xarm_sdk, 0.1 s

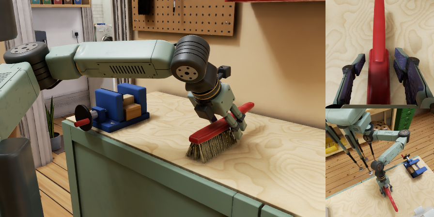R 579 -468 45, 46 -46 -76, -71 -71 0, 60. Camera -105 -267 325, 95 -6 -32, -6 -100 -1
arm.set_servo_cartesian([578.9, -467.6, 44.8, -179.9, -40.7, -45.0])
arm.set_gripper_position(426)

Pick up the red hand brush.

arm.set_servo_cartesian([578.4, -467.1, 44.5, -179.2, -40.7, -45.5])
arm.set_gripper_position(171)
